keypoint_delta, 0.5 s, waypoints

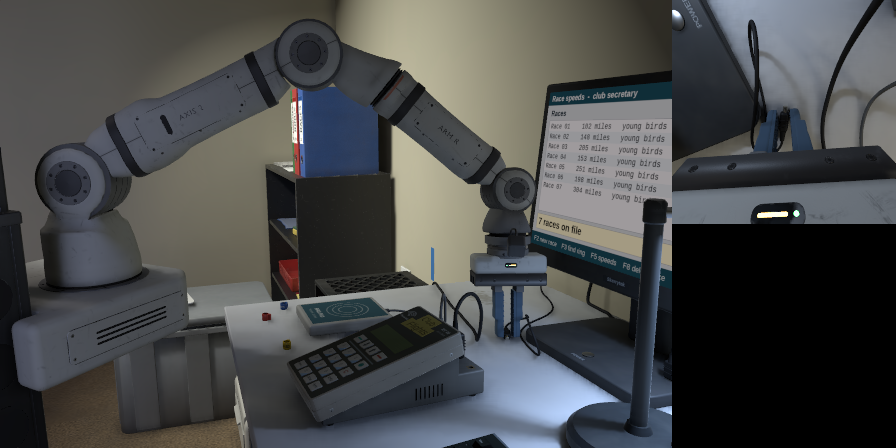R 268 333 858, 0 99 -11, -100 0 6, 14. Camera 351, 0 18 98, 100 2 0

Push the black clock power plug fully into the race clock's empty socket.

R483510546518477429528477413
